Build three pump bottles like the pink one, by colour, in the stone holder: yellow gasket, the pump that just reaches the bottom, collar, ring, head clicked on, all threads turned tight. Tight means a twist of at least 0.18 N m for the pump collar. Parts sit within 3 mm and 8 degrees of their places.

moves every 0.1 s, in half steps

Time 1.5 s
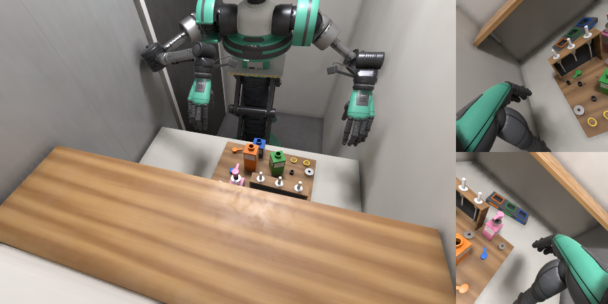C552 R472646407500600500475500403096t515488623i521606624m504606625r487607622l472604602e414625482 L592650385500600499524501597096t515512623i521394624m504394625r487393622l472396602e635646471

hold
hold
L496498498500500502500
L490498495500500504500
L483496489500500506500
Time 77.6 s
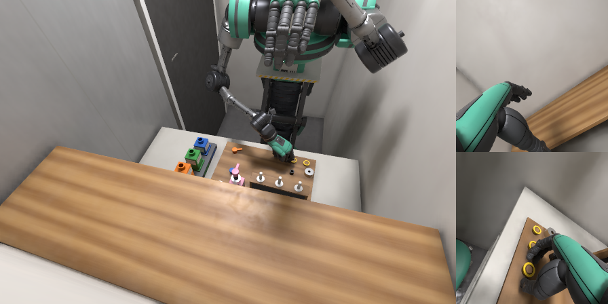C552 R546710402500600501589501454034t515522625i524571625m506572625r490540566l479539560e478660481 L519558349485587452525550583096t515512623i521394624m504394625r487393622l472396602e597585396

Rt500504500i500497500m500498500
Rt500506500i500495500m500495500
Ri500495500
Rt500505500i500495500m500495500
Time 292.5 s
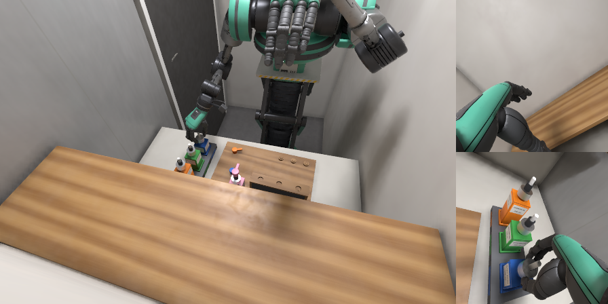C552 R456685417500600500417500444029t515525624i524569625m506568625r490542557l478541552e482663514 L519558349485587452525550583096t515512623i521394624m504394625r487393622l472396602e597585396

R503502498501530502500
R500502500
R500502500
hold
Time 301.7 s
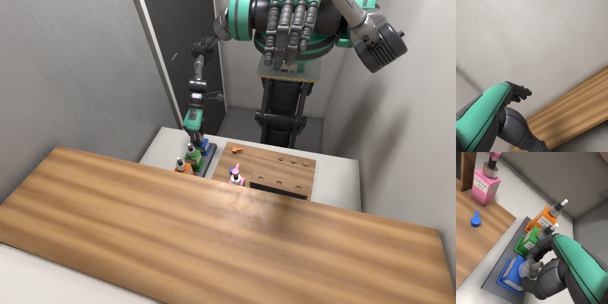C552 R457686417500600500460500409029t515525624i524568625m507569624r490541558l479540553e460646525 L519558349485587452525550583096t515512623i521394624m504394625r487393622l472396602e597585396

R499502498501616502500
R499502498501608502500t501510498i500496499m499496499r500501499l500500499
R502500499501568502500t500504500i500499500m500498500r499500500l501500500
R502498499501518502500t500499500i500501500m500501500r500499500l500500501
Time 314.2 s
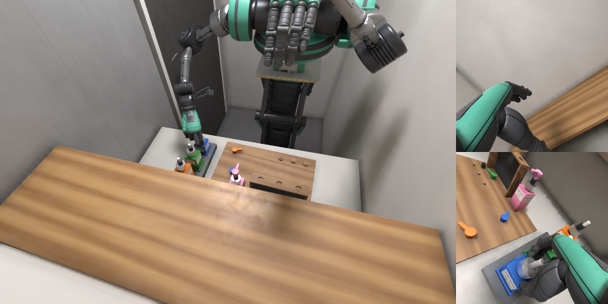C552 R455688417500600500519500402044t514517625i523577625m506576625r490540564l479538558e448632524 L519558349485587452525550583096t515512623i521394624m504394625r487393622l472396602e597586396

R506492498r500500502l500501501
R507490500t501506500i501495500m501495500r500500502l500501502
hold
Ri500495500
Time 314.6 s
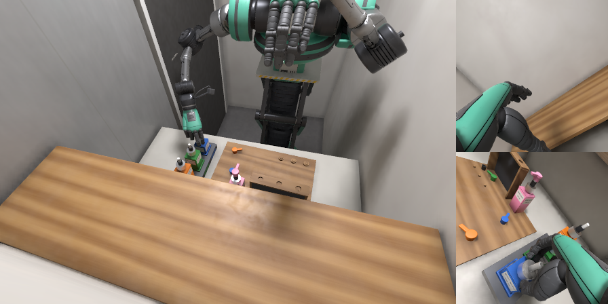C552 R456686417500600500519500402040t515519625i524574625m506574625r490540566l479539559e448631524 L519558349485587452525550583096t515512623i521394624m504394625r487393622l472396602e597586396

R500500500t500505500i500495500m500496500
Rt500504499i500498500m500498500r500500499l500500499
Rt500509498i500496499m499496499r500500497l500500498
Rt501514496i499494498m499494498l501500497
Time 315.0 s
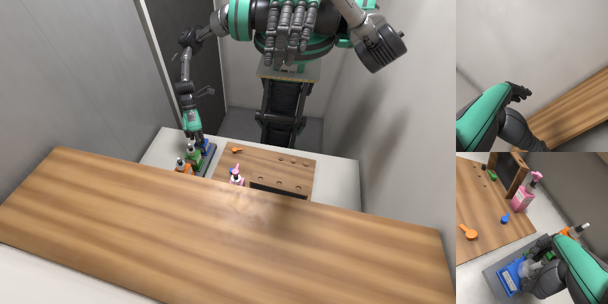C552 R456686417500600500519500402031t515524624i524570625m506570625r490540565l479539559e448632524 L519558349485587452525550583096t515512623i521394624m504394625r487393622l472396602e597586396

Rt501513497r500500497
Rt501513497i499493499m500493498r500500497l501501497
Rr500500497
Rr500500497l500500498
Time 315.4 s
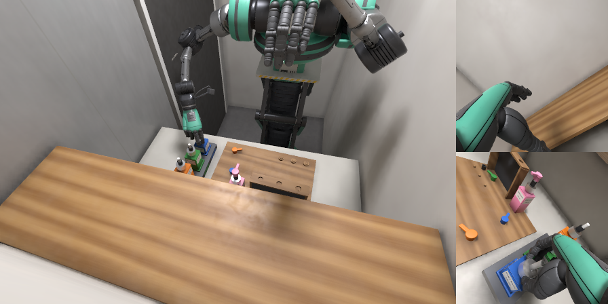C552 R456687417500600500519500402029t515526624i524569625m506569625r490540562l479540556e448632524 L519558349485587452525550583096t515512623i521394624m504394625r487393622l472396602e597586396

Rr500500497l500500498
hold
Rt501506499i499497499m500497499r500500499
R500500500500496500500t500501500i500501500m500499500r500500502l500500501
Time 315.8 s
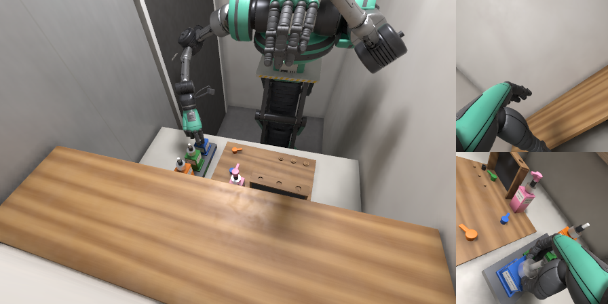C552 R456686417500600500519500402029t515525624i524569625m506569625r490540559l479540553e448632524 L519558349485587452525550583096t515512623i521394624m504394625r487393622l472396602e597586396

R500500500503472500500t500499500m500501500r500500502
R500500500503434500500t500499500i500502500m500502500e477480467
R498500501500404500500t500498500i500502500m500503500
R499498498499390498500t500498500i500503500m500503500
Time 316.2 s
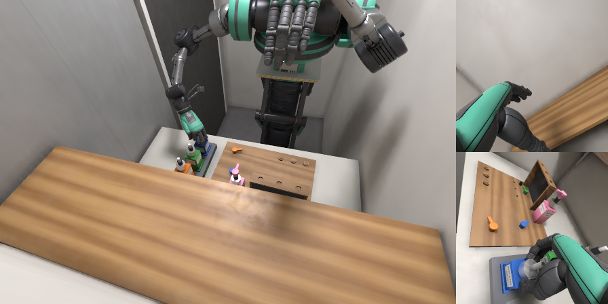C552 R456687417499600501563502423034t515523624i524572625m506572625r490540561l479540555e444629518 L519558349485587452525550583096t515512623i521394624m504394625r487393622l472396602e597585396

R499498498499386498500t500497500i500503500m500503500
R502498499500386497500t500497500i500503500r500500502l500500502
R503498498500386497500t500504500i500495500m500496500r500500505l500499505
R503498498502386499500i500495500
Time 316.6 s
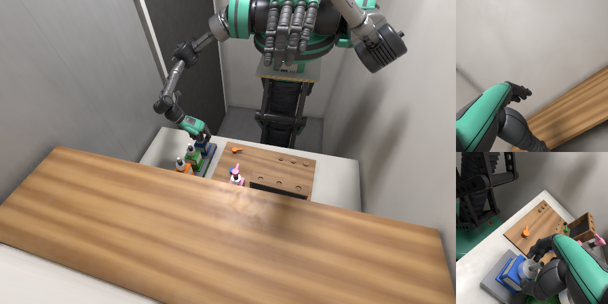C552 R456687417499600500598501482038t515521624i524574625m506573625r491540563l478539557e444634499 L519558349486587452525550583096t515512623i521394624m504394625r487393622l472396602e597585396

R502498499500408500500i500495500
R500498500500452500500i500499500m501500500
R501500502501508502500t500508498i499497499m500498499r500501499l501501499
R501502502501562502500t500513497i499494498m500495498r500500497l501500497
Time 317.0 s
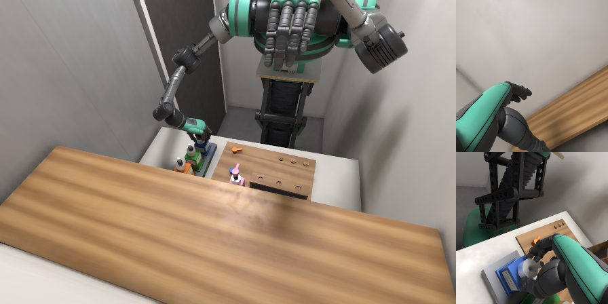C552 R456686417499600500598500519031t516524624i524570626m506570625r490540565l479539559e446635490 L519558349485587452525550583096t515512623i521394624m504394625r487393622l472396602e597585396

R500504503500596500500
R500504503500610500500t503513497i499492498m500494498r500500497l501500497
R501502502500592500500t503507499i499496500m500497500r500500499l500501500
R501500502t504500500i499500500m500501500r500500501l500500501
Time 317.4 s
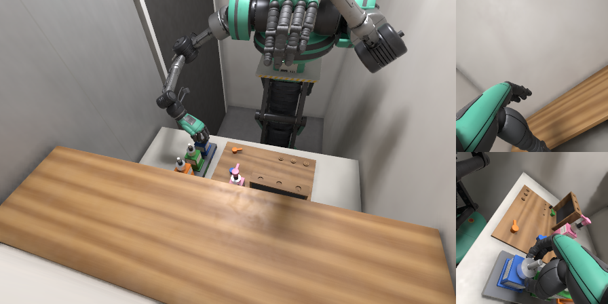C552 R456687417499600501588501453027t509527623i524570625m506568624r491540562l479539556e444632507 L519558349485587452525550583096t515512623i521394624m504394625r487393622l472396602e597585396

R500498500t505498500i500501500m500503500r500500502
R502498499500498500500t504497501i500502500m500504501l500500501
R502498499500488500500t503497500i500503500m500504500
R501498502499470498500t501498500i500503500m500504500
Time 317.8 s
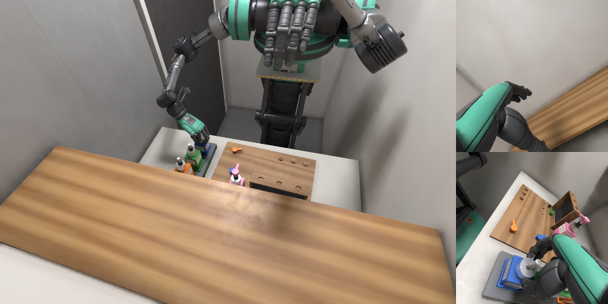C552 R456687417499600501589501454035t513523624i524573625m506572625r491540564l479539558e443632508 L519558349485587452525550583096t515512623i521394624m504394625r487393622l472396602e597585396

R500498500499468498500t502500500i500499500m500500501r499500502l500500502
Rt502505500i500497500m500497500
Rt502511498i499494499m500494499r500501499l500500499
Rt501502500i500497500m500497500r500500501l500500501
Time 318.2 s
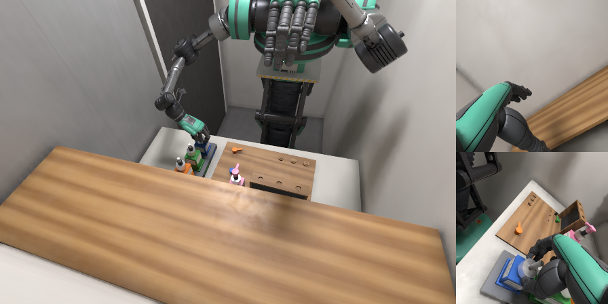C552 R456686417500600500593500464030t515525624i524571625m506570625r490541564l479539558e444633504 L519558349485587452525550583096t515512623i521394624m504394625r487393622l472396602e597585396

Rt501501500i500498500m500499500
Rt501506499i500496499m500497499r500500499l500500499
Rt501513497i499494499m500495498r500500497l501500497
R500500500500502500500t502525492i498489497m500490496
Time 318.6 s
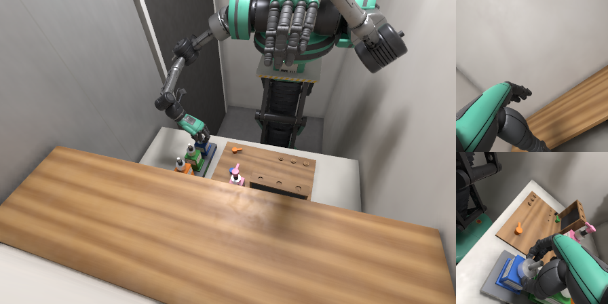C552 R456686417500600500593500464029t515526624i524570625m506569625r490540563l479539557e444633504 L519558349485587452525550583096t515512623i521394624m504394625r487393622l472396602e597585396

R501500502500504500500t505540482i497480493m499481492r500500497l501501498
R501500502500506500500t507548473i497473490m499476489r500500497l500500498
R500500500500506500500l500500498
R500500500500514500500t507547474i496472490m499475489r500500497l500500498
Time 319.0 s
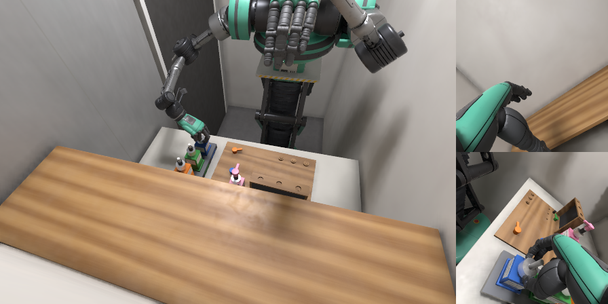C552 R456686417500600500592500460026t515528623i526569625m507569625r490540560l479540555e444633505 L519558349485587452525550583096t515512623i521394624m504394625r487393622l472396602e597585396

R500500500500528500500t506544477i495475491m498476489l501501498
R501502502501542502500t506539482i496478493m498479492r500501497l500501498
R501502502500548500500t508533487i498483495m499483494l500501498
R500502500500540500500t509526491i497487496m499486495l500501498
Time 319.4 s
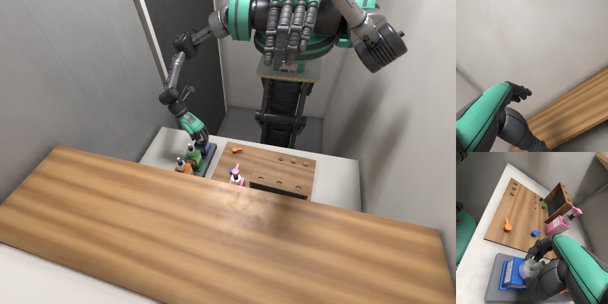C552 R456686417500600500577500436026t508528623i525567625m507570625r490541557l478541552e443630511 L519558349485587452525550583096t515512623i521394624m504394625r487393622l472396602e597585396

R499502498500522500500t512520494i497491497m499489496r500501498
Rt513516496i497494498m499491497l500501499
Rt514515497i498494499r499501499
Rt513517496i498493499r499502500
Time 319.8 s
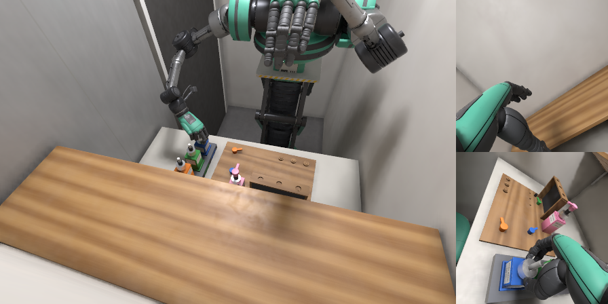C552 R456687417500600500573501432027t511526624i524569625m506569625r490542556l478542551e443629513 L519558349485587452525550583096t515512623i521394624m504394625r487393622l472396602e597585396

R502502499500502500500t511524492i498488497m499489496
R503502500500510500500t510531488i497484495m499487495
R504502502500520500500t510533487i497482494m500487495
R502502503500520500500t510535486i497481494m500487495
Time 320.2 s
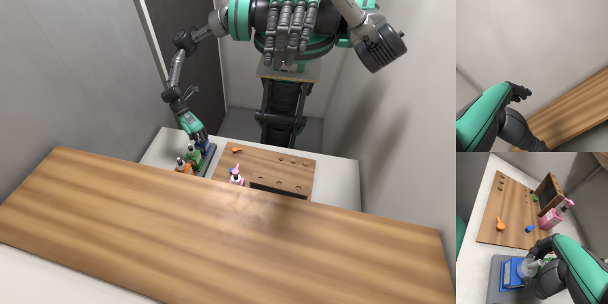C552 R456687417499600500567501426025t511527623i524569625m506566624r490543556l478542551e443628515 L519558349485587452525550583096t515512623i521394624m504394625r487393622l472396602e597585396

hold
R503502500t512533486m500487495
Rt513529489i497485496m500489496
Rt512523492i497487496m500492497
Rt506511498i498494499m500496499
Rt499500500i500499500m500499500
Rt500499500i500501500m500501500
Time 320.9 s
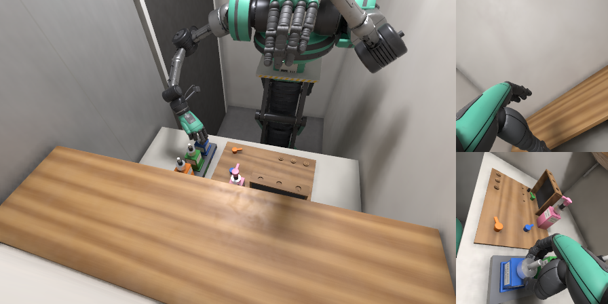C552 R456687417499600500566500425026t511527624i524569625m506567624r490543556l478542551e443628516 L519558349485587452525550583096t515512623i521394624m504394625r487393622l472396602e597585396

Rt500499500i500502500m500502500
Rt501499500i500503500m500503500
Rt501498500i500503500m500503500
Rt503490500i500508500m500509500r500500503l500500502
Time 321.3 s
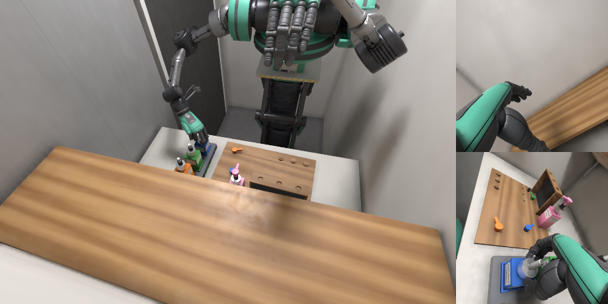C552 R456687417500600500565501424031t510524624i525572625m506569624r490543556l478542551e443628516 L519558349485587452525550583096t515512623i521394624m504394625r487393622l472396602e597585396

Rt504490500i499506500r500498506l501498505
Rt504494501i499503500m501506501r500499503l501497505
Rr500498505l501498505
R500490500r500498503l500500503
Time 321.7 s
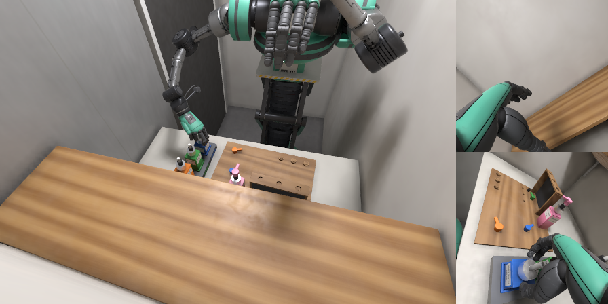C552 R456687417500600500565501424047t514515624i524578625m506578625r490542561l479539556e443628516 L519558349485587452525550583096t515512623i521394624m504394625r487393622l472396602e597585396

R500476500r500498503l500500502
R500462500r500500502l500500502
R501450502r500500502
R501448502
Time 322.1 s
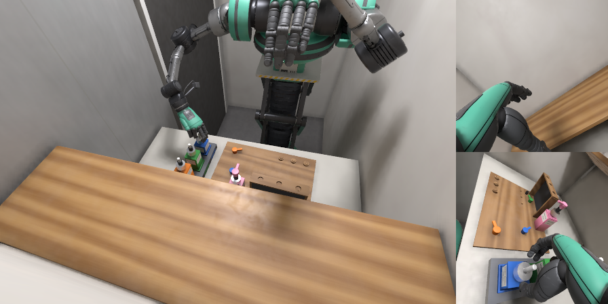C552 R456681417500600500565500424047t514516625i524577625m507578625r490540565l478539559e442625516 L519558349485587452525550583096t515512623i521394624m504394625r487393622l472396602e597585396

R498452501
R500466500
R500484500
hold
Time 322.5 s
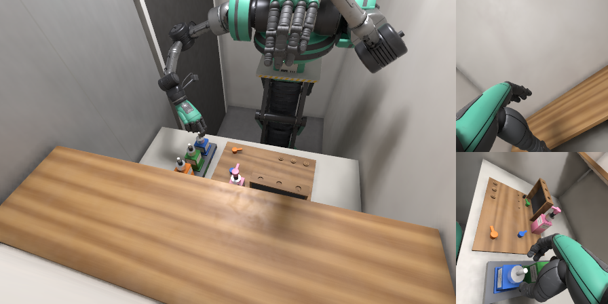C552 R456673417500600500565500424047t514516625i524577625m507578625r490540566l478539559e440622517 L519558349485587452525550583096t515512623i521394624m504394625r487393622l472396602e597585396

hold
hold
R500496500
R500484500
R500474500
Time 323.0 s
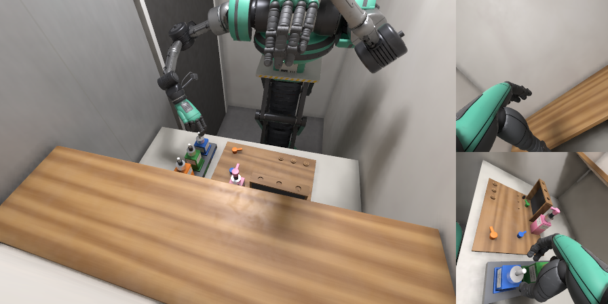C552 R456671417500600500565500424047t514516625i524577625m507578625r490540566l478539559e440621517 L519558349485587452525550583096t515512623i521394624m504394625r487393622l472396602e597585396

R500480500
hold
R500498500
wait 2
Rt500497500i499505501m499495498
Rt501489501i497514502m498479487
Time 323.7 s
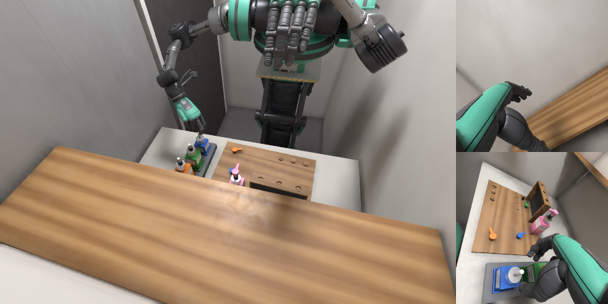C552 R456669417500600500565500424047t514515625i524578626m506577625r490540566l478539559e440620517 L519558349485587452525550583096t515512623i521394624m504394625r487393622l472396602e597585396

Rt500479500i494522500m499471471
Rt501476498i494522497m500473458
Rt500482497i494514496m502486464
Rt500491498i497507498m501495482
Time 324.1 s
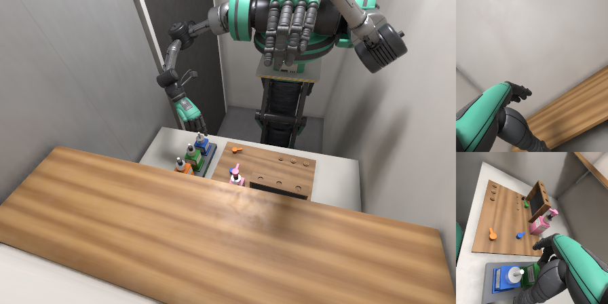C552 R456669417500600500565500424068t515491624i517603624m506544583r490540566l478539559e440620517 L519558349485587452525550583096t515512623i521394624m504394625r487393622l472396602e597585396

Rm500498493
Rm500500496
hold
R503496498500502500500t500503501i499491502
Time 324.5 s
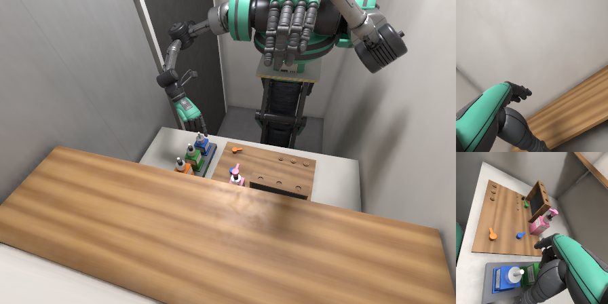C552 R456669417500600500565500424072t515488623i515606624m506543575r490540566l478539559e440620517 L519558349485587452525550583096t515512623i521394624m504394625r487393622l472396602e597585396

R516486491502508499500t500508502i499486502
R532480480502514496500t500511501i500484501
R556494465501522492500t500512501i500488500
R572516454502530489500t500510500i500489500
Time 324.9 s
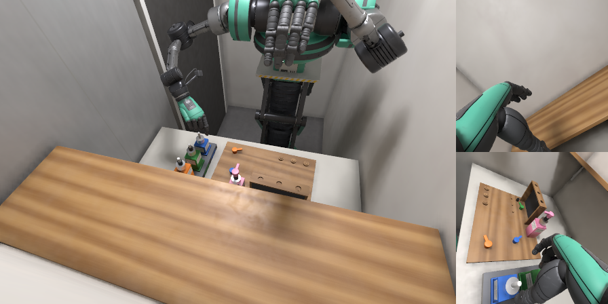C552 R461667414502600501560500420055t515497625i515590626m506544574r490540566l478539559e439621514 L519558349485587452525550583096t515512623i521394624m504394625r487393622l472396602e597585396

R581526448502536486500t500510500i500488500
R583528448501538487500t500510500i500488500
R585528450500538486500t500510500i500488500
R586528456498536487500t500509500i500495500
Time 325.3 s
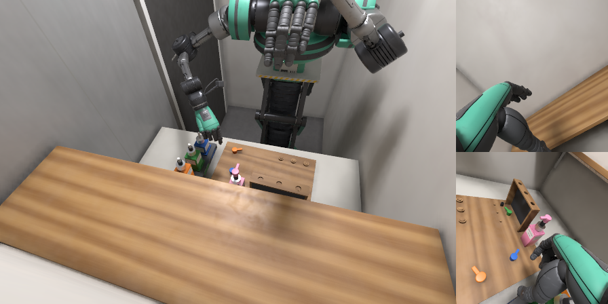C552 R480673403512599501534497406033t515511625i515574626m506544574r490540566l478539559e444633506 L519558349486587452525550583096t515512623i521394624m504394625r487393622l472396602e597585396

R589528466498536487500t500509500i500494500
R590528475498536487500t500509500i500496500e553572482
R592528481496538488500i500498500
R592528481495538486500t501514497i502483496m500500499r500500499l501500499
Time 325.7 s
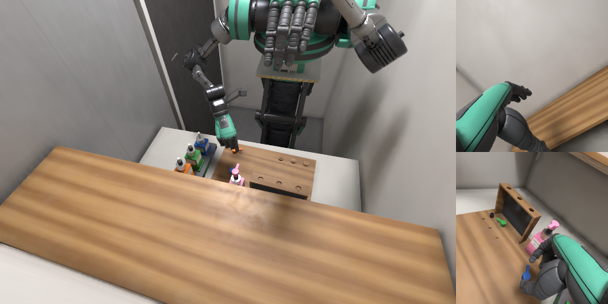C552 R498679396521598496509493401020t515521625i515569626m506544574r490540566l478539559e454647501 L519558349486587452525550583096t515512623i521394624m504394625r487393622l472396602e597586396

R591526482494536487500t500502500i500499500m500500501r500500501l501500500
R591528482495536489500t501508498i501493498m500500499r500501500
R591528482495536489500t500498501i499508502m500500501r500500501
R588528479492538489500i499505501
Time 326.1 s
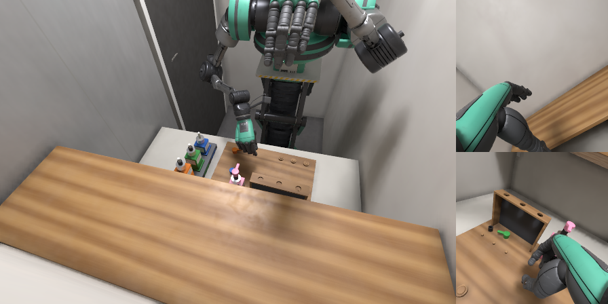C552 R515684393527595487486490401010t515528624i516562624m506544574r490540566l479539559e472660499 L519558349486587452525550583096t515512623i521394624m504394625r487393622l472396602e597585396

R579528463490538490500
R571526445491536491500
R565526432491536491500e586518449
R562526424491536491500e556504431
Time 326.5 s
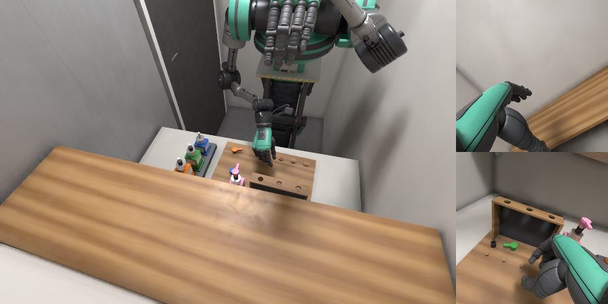C552 R534690382529592473457487411015t515526624i515568626m506544575r490540566l479539559e493668493 L519558349485587452525550583096t515512623i521394624m504394625r487393622l472396602e597585396

R559526421490536493500e539492416
R559524421488536494500e536484409
R554524425488536494500e548480415
R550526433489530495500e552478424
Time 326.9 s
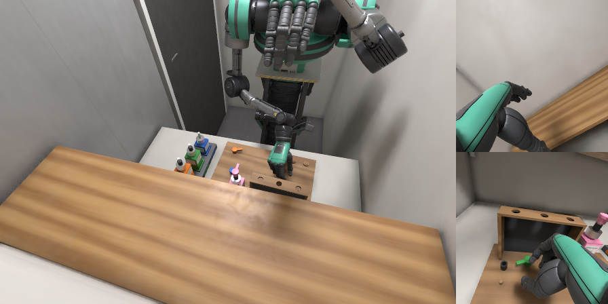C552 R546695365525587459435484426015t515526624i515568626m506544575r490540566l479539559e502665475 L519558349486587452525550583096t515512623i521394624m504394625r487393622l472396602e597585396

R539530448492520496500e538476439
R523528464496512498500e518478453
R507518483e506486474
R499506496500502500500
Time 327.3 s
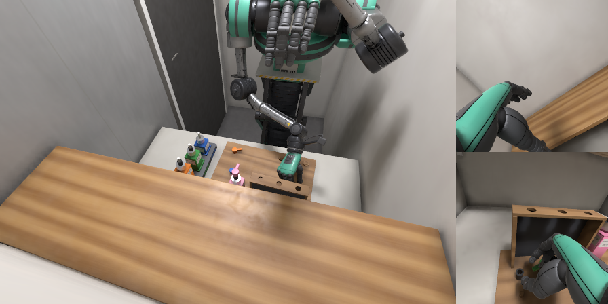C552 R552701357522585453428482433015t515526624i515568626m506544575r490540566l479539559e508661465 L519558349485587452525550583096t515512623i521394624m504394625r487393622l472396602e597585396

hold
hold
hold
hold
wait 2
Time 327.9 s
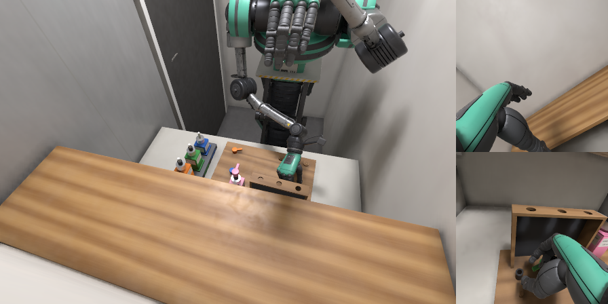C552 R551700357522585453428482433015t515526624i515568626m506544575r490540566l479539559e508661465 L519558349485587452525550583096t515512623i521394624m504394625r487393622l472396602e597585396

R498500501
R499502498
hold
R500498500
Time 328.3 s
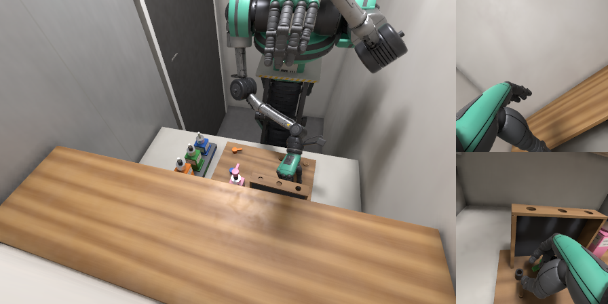C552 R551701357522585453428482433015t515526624i515568626m506544575r490540566l479539559e508661465 L519558349485587452525550583096t515512623i521394624m504394625r487393622l472396602e597585396

hold
hold
R502508496e499496491
R507522490e498490480
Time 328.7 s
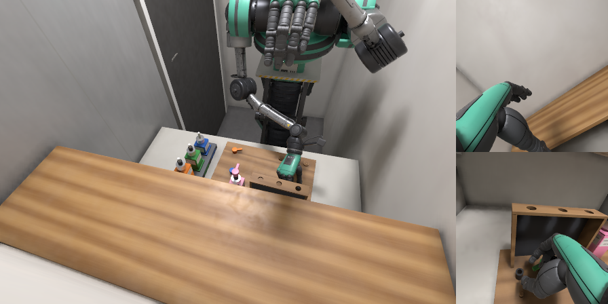C552 R551702356522585453428482433015t515526624i515568626m506544575r490540566l479539559e508661465 L519558349485587452525550583096t515512623i521394624m504394625r487393622l472396602e597585396

R510530486e498484470
R510532483e500480468
R508526484e502482472
R506520488e504486478
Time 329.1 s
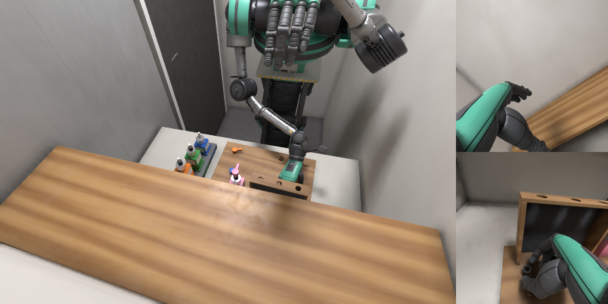C552 R553708353522585453428482433015t515526624i515568626m506544575r490540566l479539559e508657459 L519558349485587452525550583096t515512623i521394624m504394625r487393622l472396602e597585396

R503514493e504492488
Re501496494
Rt499499500
Rt499500500i500499500
Rt499505500i500494500
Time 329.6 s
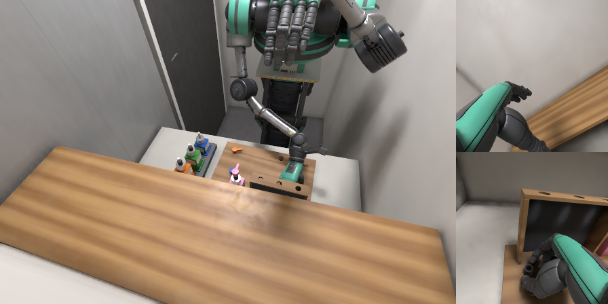C552 R554709352522585453428482433014t516527624i515568626m506544575r490540566l479539559e508656457 L519558349485587452525550583096t515512623i521394624m504394625r487393622l472396602e597586396

Rt499504500
Rt499504500i500494500
Rt499504500i501494500
Ri501494500
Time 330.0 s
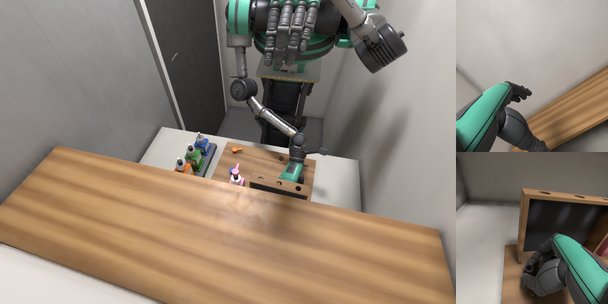C552 R554709352522585453428482433007t516531624i515562626m506544575r490540566l479539559e508656457 L519558349485587452525550583096t515512623i521394624m504394625r487393622l472396602e597586396

Rt499501499i501496499
Rt499506498i501493497m500500497r500501498l500500498
Rt499507498i501493497r500500497
R498496501t499509498i501493498m500500497l500500497
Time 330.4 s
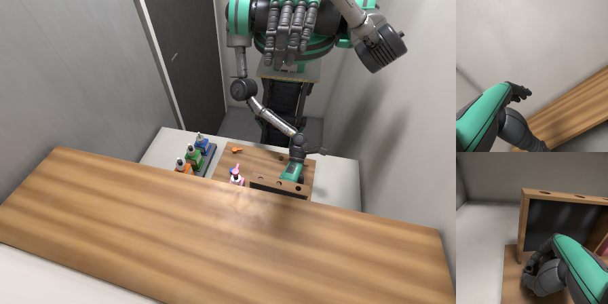C552 R554709352522585453428482433006t517531624i516559625m506544572r490540565l479540558e508656457 L519558349485587452525550583096t515512623i521394624m504394625r487393622l472396602e597586396

R496490505t499508498m500500497r500500497e487498499
R495480511i501494499m500500497r500500497l501500498e474496499
R492472516t500505499i500496499m500500497r500500497l500500498e468498500
R493468517m500500497r500501498l500501498e470502506
